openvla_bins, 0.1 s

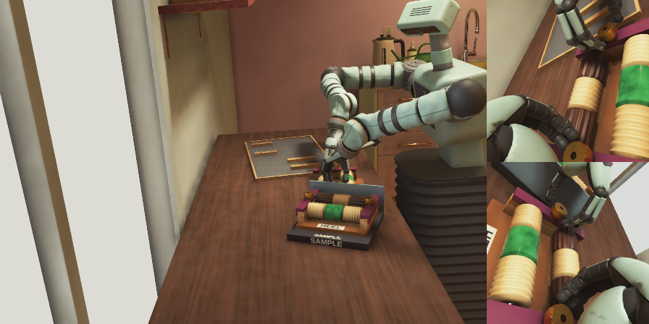R 299 7 1688, 8 94 32, -60 30 -74, 36, tips 13 14 105, 20 63 105, 5 63 105. L 279 60 1529, 10 95 31, 68 16 -72, 37, tips 13 -14 105, 20 -64 106, 5 -64 105. Base. Camera 625, -8 -95 -31

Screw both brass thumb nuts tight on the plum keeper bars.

128 128 128 125 96 118 116 128 128 128 128 128 128 128 128 128 128 128 128 125 97 117 117 128 128 128 128 128 128 128 128 128 128 128 128
